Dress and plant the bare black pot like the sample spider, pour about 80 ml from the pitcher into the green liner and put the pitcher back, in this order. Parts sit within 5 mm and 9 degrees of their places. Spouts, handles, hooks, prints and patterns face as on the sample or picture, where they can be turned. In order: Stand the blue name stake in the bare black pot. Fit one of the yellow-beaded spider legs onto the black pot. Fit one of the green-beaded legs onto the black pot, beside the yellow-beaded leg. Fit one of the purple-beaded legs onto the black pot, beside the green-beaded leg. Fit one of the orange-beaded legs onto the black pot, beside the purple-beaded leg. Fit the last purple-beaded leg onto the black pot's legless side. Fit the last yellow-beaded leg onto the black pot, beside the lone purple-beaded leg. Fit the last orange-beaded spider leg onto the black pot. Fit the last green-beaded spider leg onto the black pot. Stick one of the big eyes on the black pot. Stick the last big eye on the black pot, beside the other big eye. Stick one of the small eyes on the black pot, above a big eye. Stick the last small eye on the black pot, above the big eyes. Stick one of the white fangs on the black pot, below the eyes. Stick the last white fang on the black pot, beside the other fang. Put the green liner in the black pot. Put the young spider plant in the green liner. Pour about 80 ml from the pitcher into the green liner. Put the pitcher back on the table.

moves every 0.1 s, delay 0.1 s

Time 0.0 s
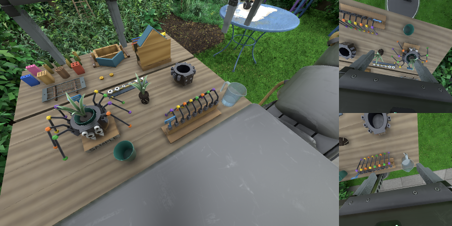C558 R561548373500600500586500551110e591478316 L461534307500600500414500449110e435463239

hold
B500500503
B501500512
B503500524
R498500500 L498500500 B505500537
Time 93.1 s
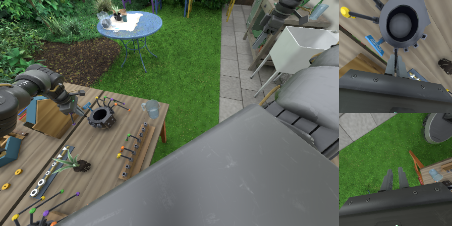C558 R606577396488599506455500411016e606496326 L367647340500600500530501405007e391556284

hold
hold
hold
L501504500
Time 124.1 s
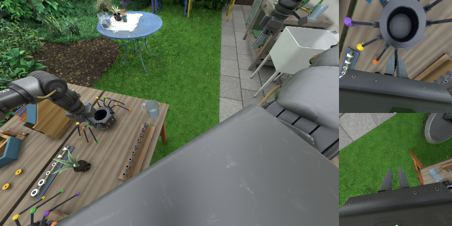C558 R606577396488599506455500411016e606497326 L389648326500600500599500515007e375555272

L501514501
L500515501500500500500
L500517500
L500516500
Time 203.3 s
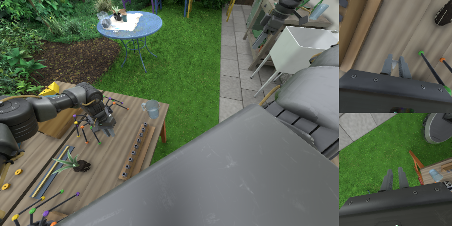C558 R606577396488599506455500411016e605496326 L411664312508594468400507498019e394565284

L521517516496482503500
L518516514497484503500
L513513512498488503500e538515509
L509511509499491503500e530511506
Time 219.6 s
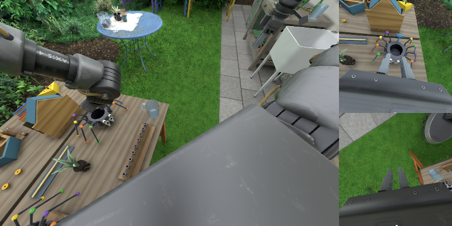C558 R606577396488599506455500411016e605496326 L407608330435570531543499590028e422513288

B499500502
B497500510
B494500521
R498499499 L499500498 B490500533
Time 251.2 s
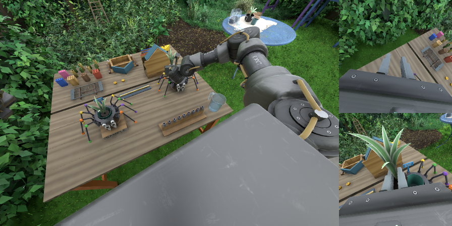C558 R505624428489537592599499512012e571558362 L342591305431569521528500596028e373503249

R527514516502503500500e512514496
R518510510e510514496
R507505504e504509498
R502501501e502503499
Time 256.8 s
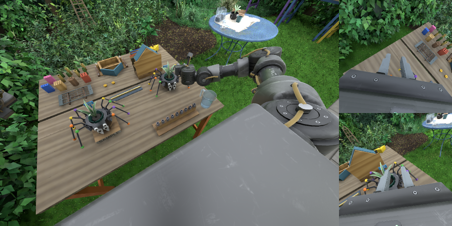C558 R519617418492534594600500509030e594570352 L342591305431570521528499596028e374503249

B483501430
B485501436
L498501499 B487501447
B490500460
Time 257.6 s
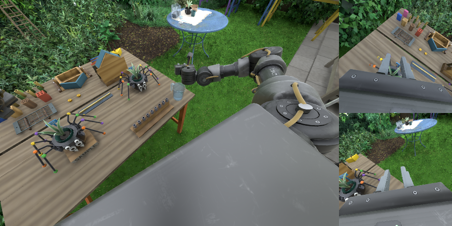C558 R518617419491534594600501509030e593570352 L342590305431569520528500596028e372503249

hold
R501500500 L501499500
hold
hold
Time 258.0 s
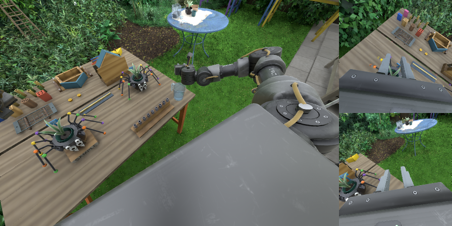C558 R518617419492534594600501509030e594570352 L342590305431569521528500596028e373503249

hold
hold
hold
hold
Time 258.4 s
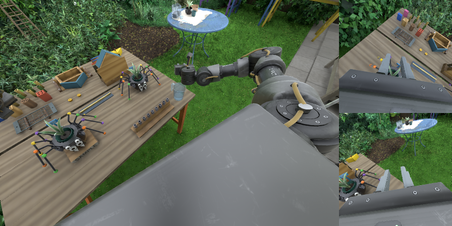C558 R518617419492534594600501509030e594570352 L342590305431569521528500596028e373503249

R500500502499502501497
R499500505498504501500
R496502508497507501500
R494504509496509502500
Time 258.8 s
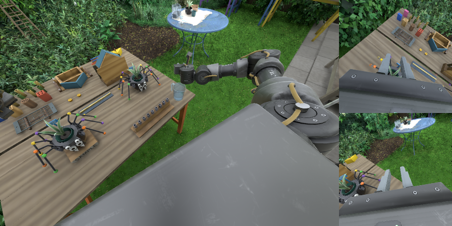C558 R518617420494535593600502506027e593572352 L342590305431569521528500596028e372503249

R490510509495513503500
R486518508495517503500
R480527502495519502500
R475533496495519501500
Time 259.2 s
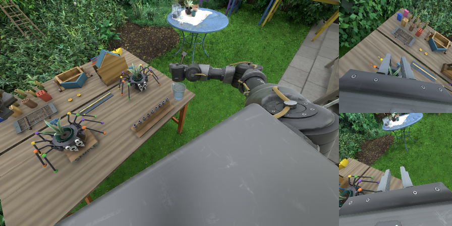C558 R515621423508541591599505490027e584585351 L342590305431569521528500596028e372503249

R472539489495519500500
R473540484496519500500
R475541479497519499500
R478541477498519499500
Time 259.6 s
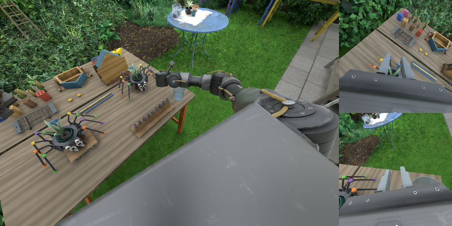C558 R504637419533547582592504461027e562597351 L342590305431569521528500596028e373503249

R481537477499519499500
R485533477499518498500
R490525480499516498500
R494519484500514498500
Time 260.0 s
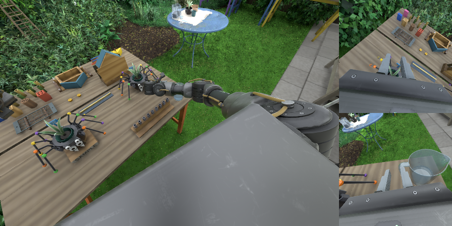C558 R497651410553548570579501439027e540604346 L342590305431569521528500596028e373503249

R498512490500510499500
R499508493500506500500
R500504497500503500500
hold
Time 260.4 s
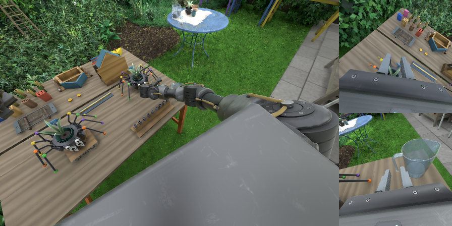C558 R496656406562547563571500430027e530606342 L342590305431569521528500596028e373503249

hold
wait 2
R503502504
R506505508
R511509514
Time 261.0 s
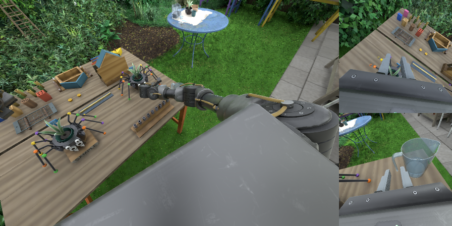C558 R496656407562547563571500429027e529606342 L342590305431569521528500596028e373503249

R515513518
R519515520
R519515519
R516511516
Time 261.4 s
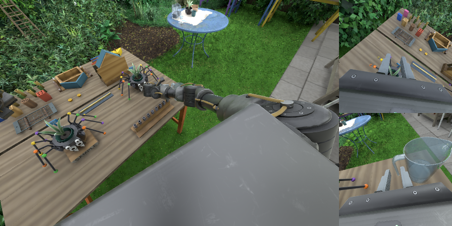C558 R501661413563547562571500429027e529607342 L342590305431569521528500596028e373503249

R511507511
R505503505
hold
hold
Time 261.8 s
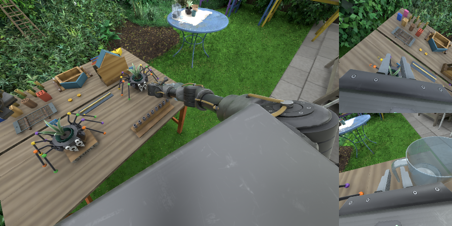C558 R506664418563547563571500429027e529607342 L342590305431569521528500596028e373503249

R500500500500500500494
hold
R500500500500500500494
R500500499500500501494
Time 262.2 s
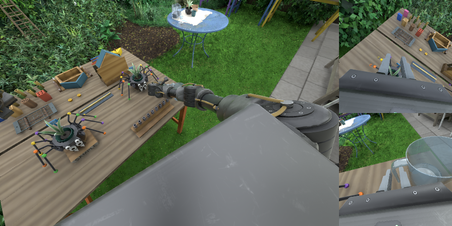C558 R506664418563547562571500429017e529607342 L342590305431569521528500596028e373503249

R500500499500500501494
R500500500500500500494
R500500500500500500496
hold
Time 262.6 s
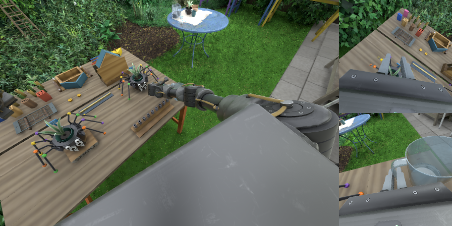C558 R506664418562547562571500429008e529607342 L342590305431569521528500596028e373503249

hold
R500500501500500500497
hold
hold
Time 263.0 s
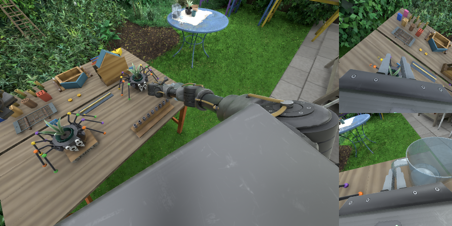C558 R506664418563547562571498429007e529607342 L342590305431569521528500596028e373503249

hold
R499496500
R499490501
R501481503
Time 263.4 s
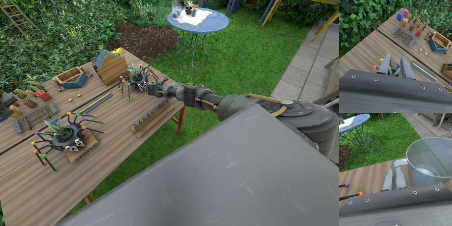C558 R506663417563547562571499429007e529607342 L342590305431569521528500596028e373503249

R502473504
R502463503
R502455501
R501449499
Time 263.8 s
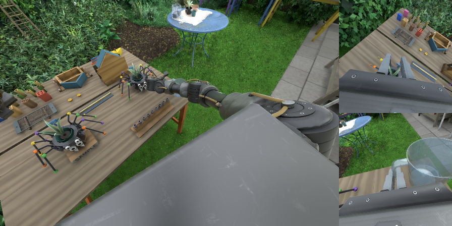C558 R506652419562547562571500429007e535604345 L342590305431569521528500596028e373503249

R500448498
R499453498
R499460497
R499471498
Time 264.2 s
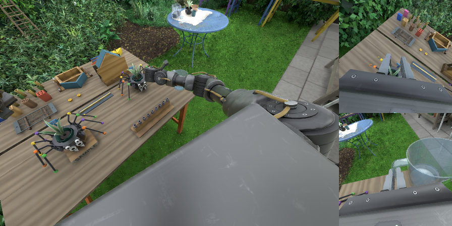C558 R506635418562548562571500429007e541598350 L342590305431569521528500596028e373503249

R500481498
R500490499
hold
hold
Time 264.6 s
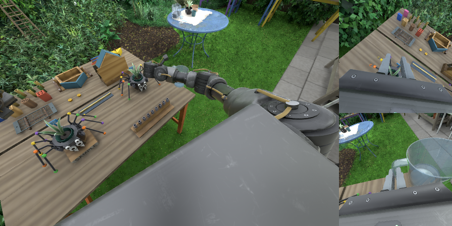C558 R506627418562547562571500429007e543596352 L342590305431569521528500596028e373503249

hold
R499495499e499498499 L500495499e500495500
R499487499e499490499 L500487499e500487500
R500477499e500481499 L500478500e500479499
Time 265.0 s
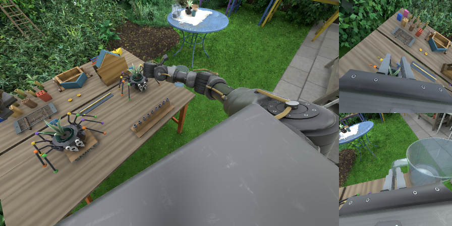C558 R506627418562547562571500429007e543596352 L342590305431569520528500596028e373502248

R501471499e501476501 L500472499e500475498
R501471499e501476501 L500472499e500475498
R500475500e500477500 L501475499e500477499
R500478500e499478500 L500479500e500478501
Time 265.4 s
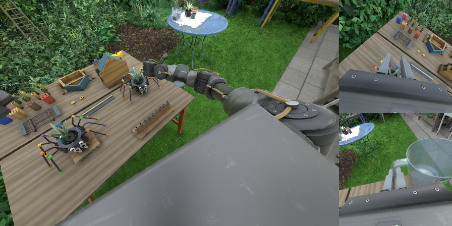C558 R506625418562547563571500429007e543597352 L342588305431569521528500596028e373503248

R499478500e500478500 L500479500e500478501
R500480499e500479499 L500480500e500479501
R500485499e499481499 L500485499e499483503
L500493499
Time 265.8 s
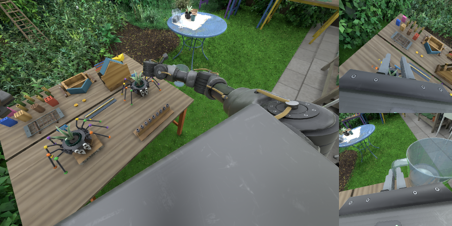C558 R506625418562547562571500429007e543596352 L342589305431569521528500596028e373502248

hold
hold
hold
hold
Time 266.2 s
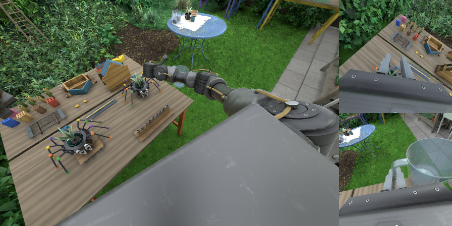C558 R506627418562547562571500429007e543596351 L342590305431569521528500596028e373502248

hold
B502500506
B507500519
R498499500 B513500535
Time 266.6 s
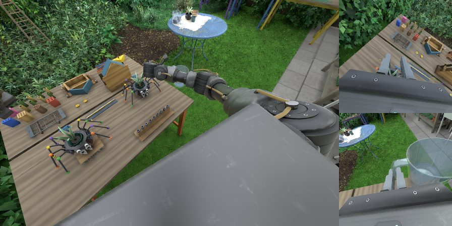C558 R506627418562547562571500429007e543596351 L342590305431569521528500596028e372502249

L496502500 B518501550
R494500500 L495503499 B522501563
B525502571
R497498498 L498500497 B527502575
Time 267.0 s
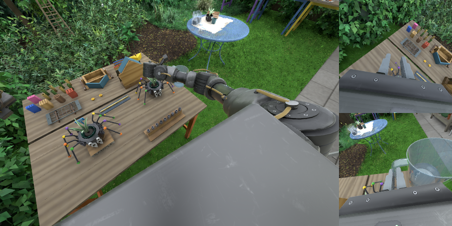C558 R505627418562547562571500429007e542596351 L341590305431569520528500596028e372502248

B528502576
B527502572
R501499500499499499500 B524502566
B520501556
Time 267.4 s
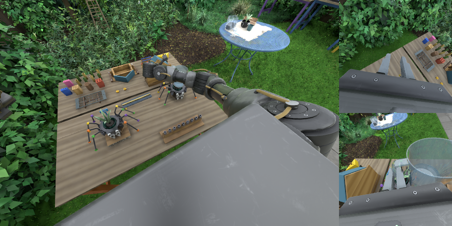C558 R505627418562547562571500429007e546596349 L341590304431569521528500596028e374502250

L501499499 B515501541
R503498498500500500500 B510501525
R505498498 L504497500 B504500511
R506499499 L505497501
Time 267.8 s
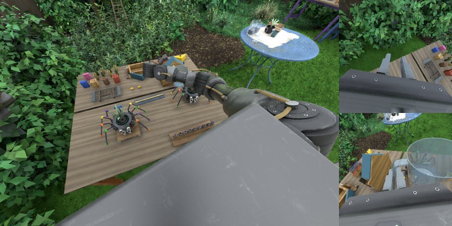C558 R506627418562547563571499430007e544596351 L342591305431570521528500596028e374502248

L504498501
hold
hold
hold
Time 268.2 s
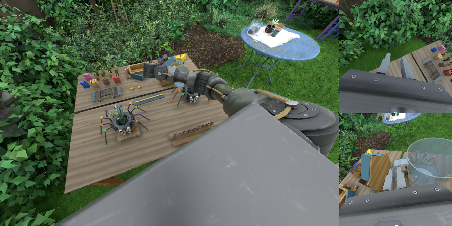C558 R506627418562547563571500430007e542596352 L342590305431569521528500596028e372502248

hold
hold
hold
R501503495
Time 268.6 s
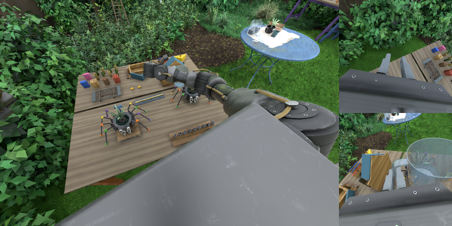C558 R506627418562547563571500430007e543596352 L342590305431569521528500596028e373502249

R500507489499499500500
R500512481499495502500
R501515477498490504500
R503518475498486506500
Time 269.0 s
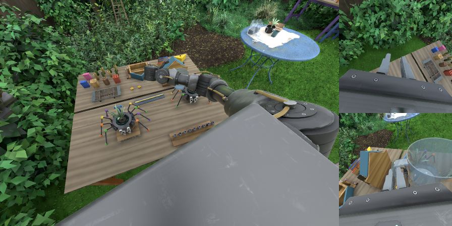C558 R506630414560549564573500432007e546598350 L342590305431569520528500596028e373502248

R503519475497483508500
R503518476497482508500
R502517476497482508500
R503516475497482508500
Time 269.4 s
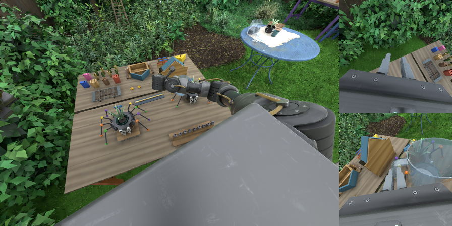C558 R506638403536557574587508451007e560605346 L342590305431569521528500596028e372502248

R504517474497482508500
R506517474497481508500
R507516474497481508500
R508514474497482508500
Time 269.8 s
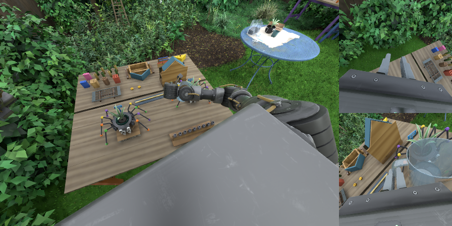C558 R508644395513562578594516471007e578608340 L342590305431569521528500596028e373502248

R508513474497482508500
R509512475497482508500
R510511475497481508500e545492475
R512509475497481508500e544481482
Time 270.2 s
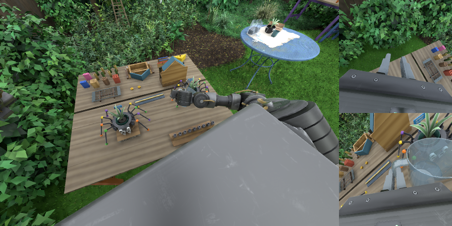C558 R511650384483565574596528497007e595608331 L342590305431569521528500596028e373502248

R513508476497482508500e542472488
R513507478497482509500
R512505479497482509500
R513502481497481508500
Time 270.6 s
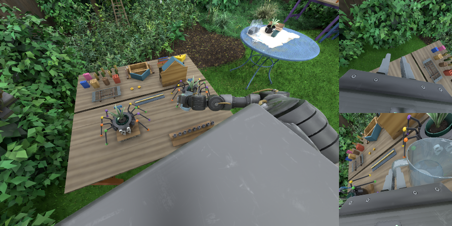C558 R516653375457564564589541519007e611599325 L342590305431569521528500596028e372503249

R514501482497481508500
R514499485497481508500
R514497487497482508500
R514495489497482508500
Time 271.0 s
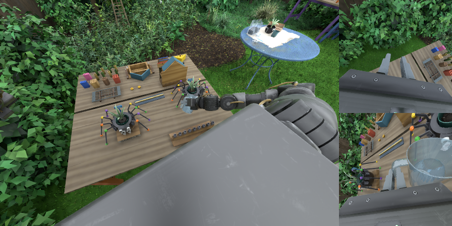C558 R521653368435559548576552539007e622586323 L342590305431569521528500596028e373503249

R514494491497482508500
R513494493498482508500
R512492495498481509500
R512492498498481509500
